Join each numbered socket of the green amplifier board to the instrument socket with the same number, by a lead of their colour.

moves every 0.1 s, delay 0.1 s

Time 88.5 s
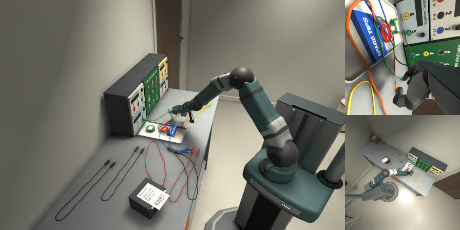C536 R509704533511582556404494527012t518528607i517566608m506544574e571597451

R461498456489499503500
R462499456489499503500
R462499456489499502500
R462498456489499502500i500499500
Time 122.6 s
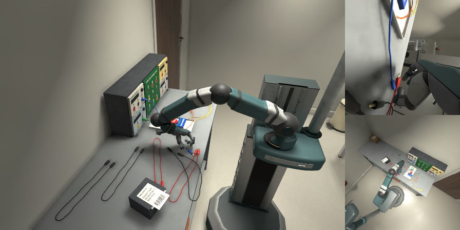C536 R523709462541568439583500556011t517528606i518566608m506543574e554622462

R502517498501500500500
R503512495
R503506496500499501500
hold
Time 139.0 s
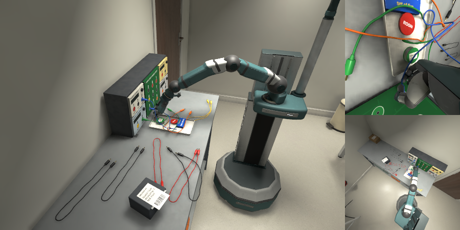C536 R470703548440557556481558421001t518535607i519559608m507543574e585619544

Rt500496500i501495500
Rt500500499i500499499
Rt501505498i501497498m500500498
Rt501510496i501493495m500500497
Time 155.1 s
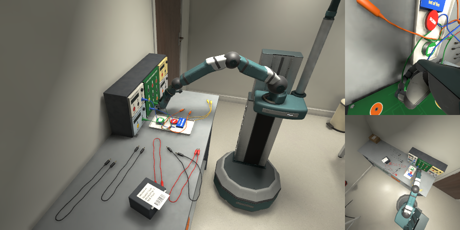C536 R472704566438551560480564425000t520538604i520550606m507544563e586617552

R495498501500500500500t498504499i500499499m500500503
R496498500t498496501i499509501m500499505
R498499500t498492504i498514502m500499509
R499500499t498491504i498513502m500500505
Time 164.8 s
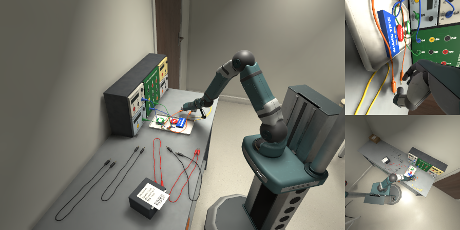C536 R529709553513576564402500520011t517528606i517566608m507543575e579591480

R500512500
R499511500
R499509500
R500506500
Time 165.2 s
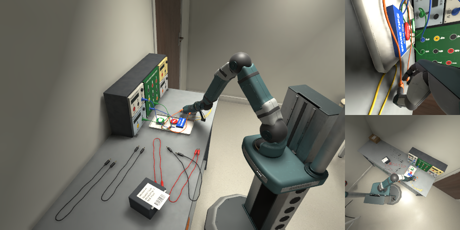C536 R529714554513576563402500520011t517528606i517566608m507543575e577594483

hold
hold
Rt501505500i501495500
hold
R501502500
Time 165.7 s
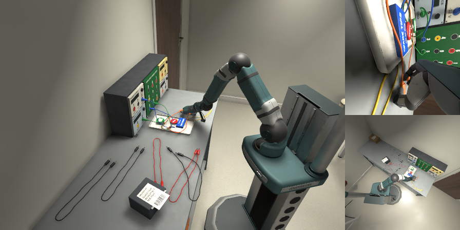C536 R529715554513576563402500520010t517529606i517565608m507543575e576595484

Ri500495500
hold
Rt500501501i500496501
Rt500498500i500500501
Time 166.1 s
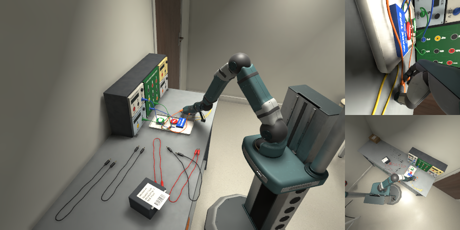C536 R529715554513576563402500520003t518533606i518560607m507543575e576595484

Rt501502499i501497499m500500498
Rt501506496i501494496m500500497
Rt501509496i501492496m500500497
Rt501507497m500500497
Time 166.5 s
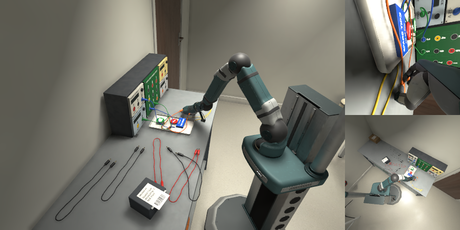C536 R529715554513576563402500520002t518534605i519558607m507543573e576595484

Rt501508497i502491497m500500497
Rm500500497
Rt501509496i502491496m500500497
Ri501490496m500500497
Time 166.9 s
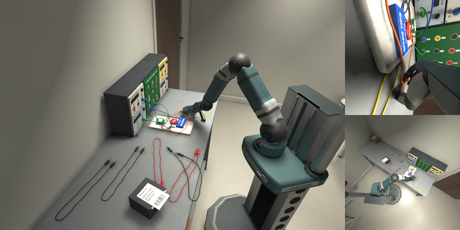C536 R529715554513576563402500520001t518534606i519558607m507543569e576595484

hold
Rm500500497
R501501500
R501493500
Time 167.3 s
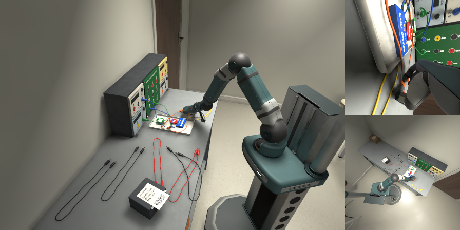C536 R529715553513576563402500520001t517534606i518558608m507544566e576595484

R501482500m500501498
R500468500t501507497i501493496
R500459499t501504498i501496497m500501498
R499453495
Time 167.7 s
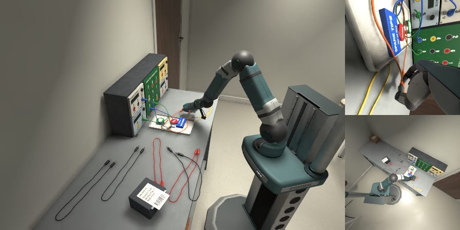C536 R529707554513576563402500520002t517534606i518558608m507544564e580590480

R498450492499499500500
R497446489500498500500i501496498
R495444489500498500500
R487446494500497500500i501495498
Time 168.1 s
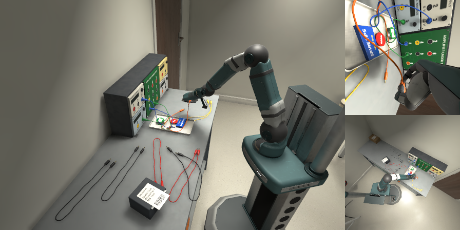C536 R528685550512576563402500519002t518534606i519558608m507545562e589579467

R476453503500496499500
R464472516501495497500i500496498
R457493526503492494500i500495497
R460510527507486487500t501506498i501494497
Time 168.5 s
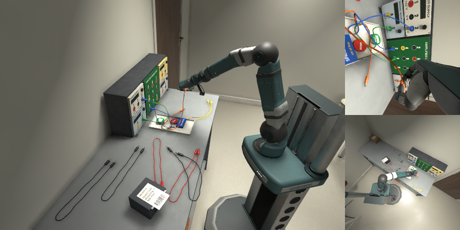C536 R518666552509576564401502513002t518534606i519558608m507545562e591576461

R470519523512480481500t501507497
R479522518514477479500t501508497i501492496
R485524514514476479500t502509496i502492495
R488524512513476479500t502510495i502491494
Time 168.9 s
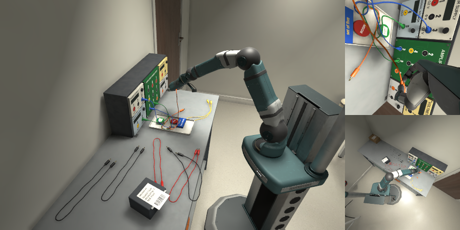C536 R504672563508563577404527488002t518534606i518558608m507545562e580585472

R491523512513476479500
R493523512512476479500i501490494
R494523511512475479500i502490495
R495523511512475480500
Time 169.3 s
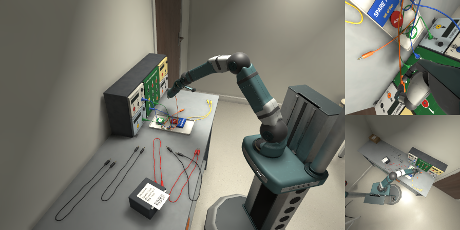C536 R499682569495547588428560465002t518534606i518558608m507545562e573593479

R495522512512475481500
R494522512511475481500t501509496i501491495
R493522513510475481500t501506498i500494497
R490522513508478484500t501504498i500495497
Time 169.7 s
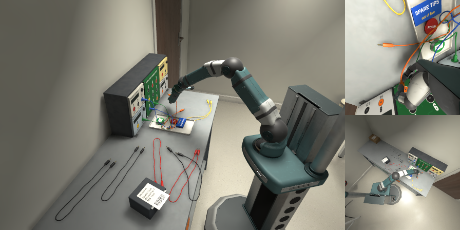C536 R496691574473536589465583456002t518534606i520557608m507545562e568601484

R486520512506482488500
R480516510503489493500t501505498i500495497
R477512508500495497500
R480509506
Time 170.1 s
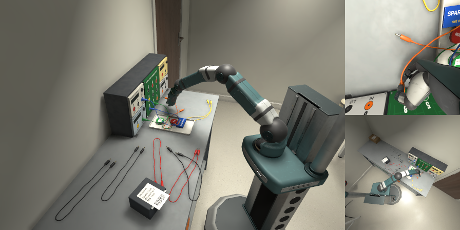C536 R489700579456535583493591458002t518534606i519557608m507545562e563612490

R485506505
R492503502500500500500
R497501500
hold
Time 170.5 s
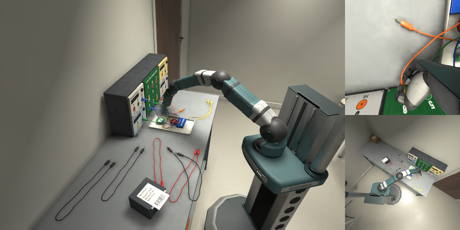C536 R482703581455536582495590457002t518534606i518557608m507545562e560620492

hold
hold
R497499502500499499500
R494499503
R492500503499499499500
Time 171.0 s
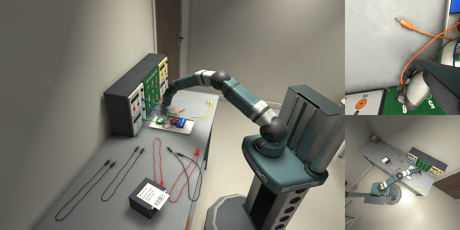C536 R482703582455536582496590457002t518534606i518557608m507545562e559621492

R492500502
hold
hold
hold
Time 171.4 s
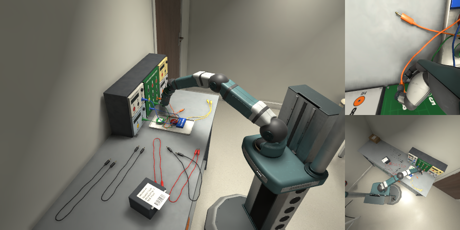C536 R479703583455538581497590456002t518534606i518557608m507545562e558624493

R499500500
R497500501t500507497i501493497
R494500501t500508496i501492496
R493500502t500510495i502491495
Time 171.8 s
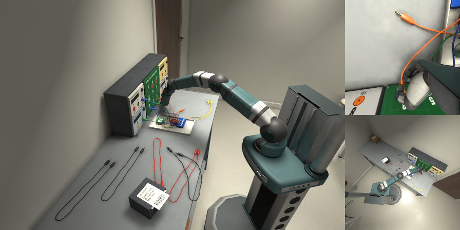C536 R479703583455537581497590457002t518534606i518557608m507545562e558625493

R492500503t500512494i502489494
R494500502t501514493i503488493
R495499501t501515492i503486492
Rt501517491i503485491
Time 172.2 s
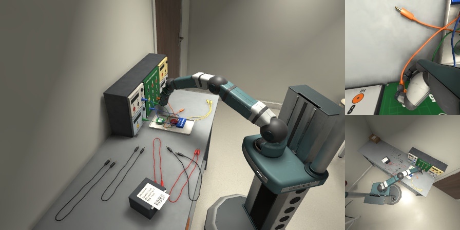C536 R476702583454537581497590456002t519534606i518557608m507545562e557627493

Ri504484490
hold
R499501501
hold
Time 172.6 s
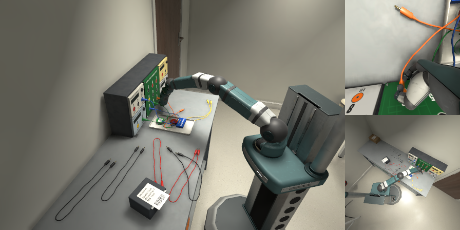C536 R476703583454537581497590456002t519534606i518557608m507545562e557628493

hold
Rt500516491i503485491
Rt500515492i503486492
Rt500511494i502491494m500500503
Rt499502499i500500498m500499506
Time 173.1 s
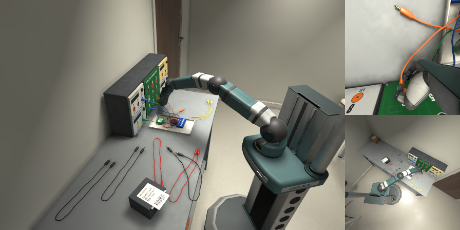C536 R476703583454537581497590456002t519534606i519557608m507545562e557628493

R500501501t498496500i499506500m499501508
Rt498495500i499507500m499499510
Rt498494501i499507501m500498506
Rt499497500i499503500m500499506
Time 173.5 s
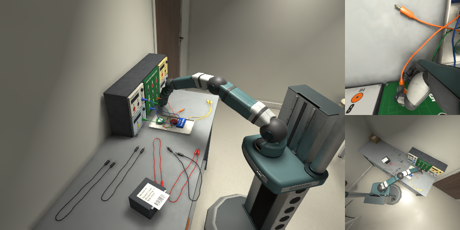C536 R476703583454537581497590456008t518531606i518563608m506544572e556628493

Rt500499500m500501504
R501500501500501500500t500501500i500499500
R503500500
R505499499
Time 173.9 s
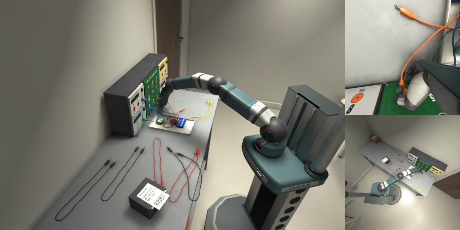C536 R476703583455538581497590456010t517529606i517565608m506544577e556628493

R507499498m500500499
R508499498m500500498
R507500498
R504500499m500500498
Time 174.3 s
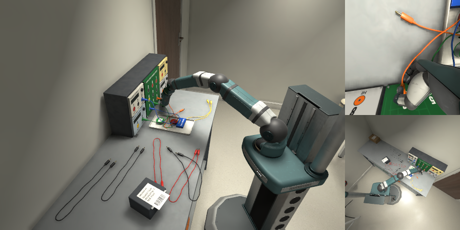C536 R479703583455537581497590457009t517530607i518564608m506544576e558624493

R502500500
hold
hold
Rt500505500i500495500
hold
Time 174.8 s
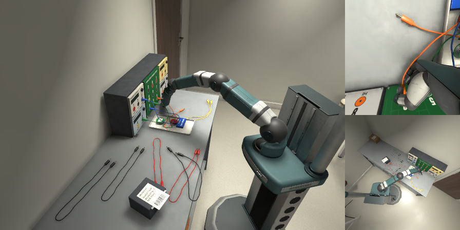C536 R480703583455537581497590457009t517530607i518564608m506544574e558623493

R499500499i500495500
Ri501495500
R500500499i500495500
Rt500496500i501495500
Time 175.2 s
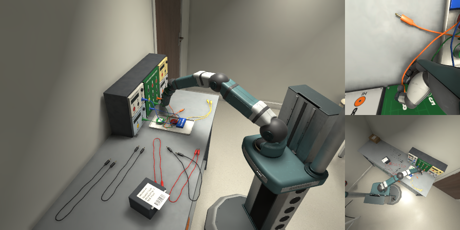C536 R480703582455537581497590457001t517534607i518558608m506544574e558623492

Ri500495500
Rt500501499i500498499
Rt501507497i501495496m500500498
Rt501512495i502492494m500500497
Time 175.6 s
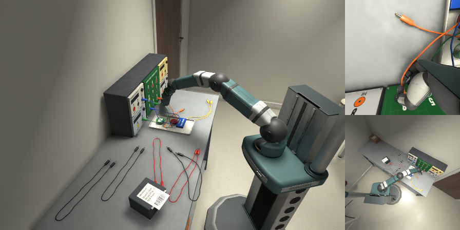C536 R480703582455537581497590457001t517533607i519554608m506544574e558623492

R501500501t501512494i502490494m500500497
Rt501511495m500500497
Rt501507497i501493497m500500497
R499500500t500505498i500496498m500500497
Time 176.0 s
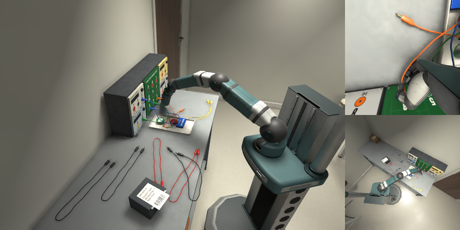C536 R480703583455537581497590457000t518536606i520553607m506544570e558623492

R498500500i500495498m500500497
R495500501m500500497
R492499502t500507497i500494497m500500497
R490499502t500508496i501493496m500500497
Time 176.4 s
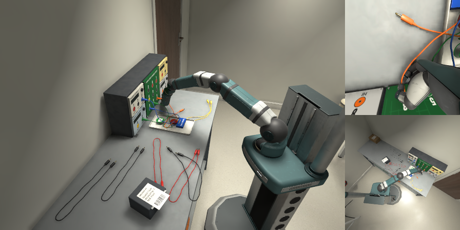C536 R479703583455538581497590456000t519536606i520553608m506544567e558624493

R489499502t499509496i501492495m500500497
R489499503t499510496i502491495m500501498
R492499503t499511495i502490494m500501498
Ri502489494
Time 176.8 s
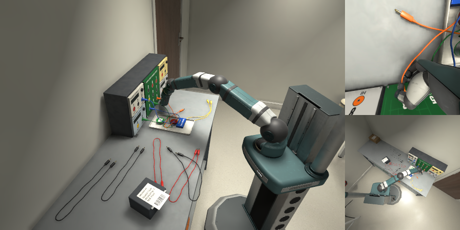C536 R478703583455538581497590456000t520537605i519553607m506545563e557627493

Rt499511495
hold
hold
R494499501t499509496i501491495m500500501
R496499500500500500500t498503499i500499498m500499505
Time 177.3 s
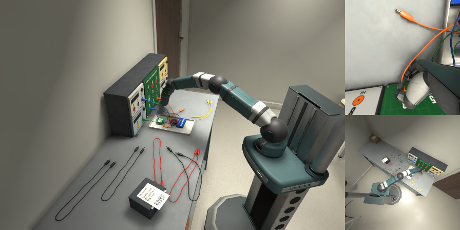C536 R478703583455538581496590456000t521537605i520553607m506545562e557627493

R497499500t497495502i499508500m500499506
R498499499t497492502i498512501m500499510
R501500498t496491502i498512501m500499508
R503499498t496492502i499506501m500500507
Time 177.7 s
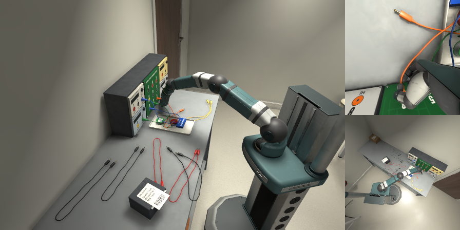C536 R478703582455538581497590456004t520533606i518561608m506543571e557626493

R507494495t496494501
R512490492m500501501
R519484490500501500500t500501500m500500499
R523480489499503501500t501501500i500501500
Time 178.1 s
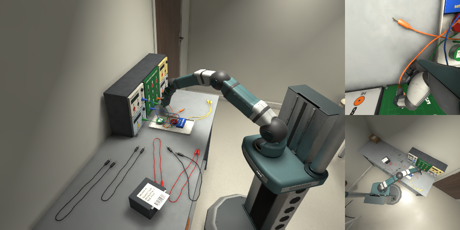C536 R482700580455538581497590456013t516527607i518565608m506544575e559620491

R525482488495512505500
R524487488491522510500
R519492490489527513500t500500499
R514496492488528514500
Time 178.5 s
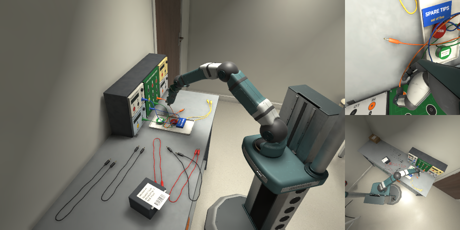C536 R493693575470541586476584452012t517528607i518566608m506543574e565606487

R511499493488528514500
R510500493488528514500
R510501493487528514500
R509501494488528514500
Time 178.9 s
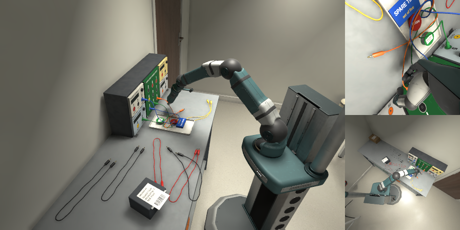C536 R499693571497553585439566456012t517528606i518566608m506543574e568602485

R508501494488528515500
R508501494488528515500
R509501495488528514500
R509501496488528515500
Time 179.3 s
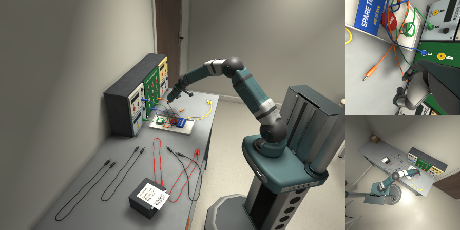C536 R503695568517569570412543478012t517528606i518566608m506543574e570600484

R510501496488528515500
R511501496488528515500
R511501496488528515500
R511501496488528515500
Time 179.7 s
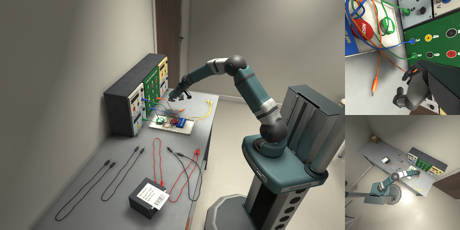C536 R508696566524585547403521513012t517528606i518566608m506543574e572598484

R511502496489528515500
R512505496489527516500
R512508497490525514500
R510511497491522512500
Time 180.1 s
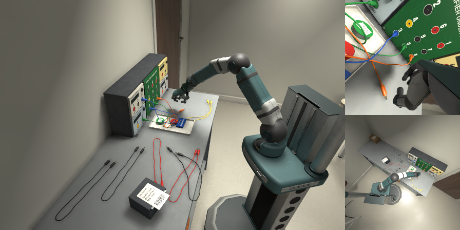C536 R513698563517596522414504550012t517528606i518566608m506543574e576595483

R506515498495513508500
R502517499498505503500
R500512500
hold
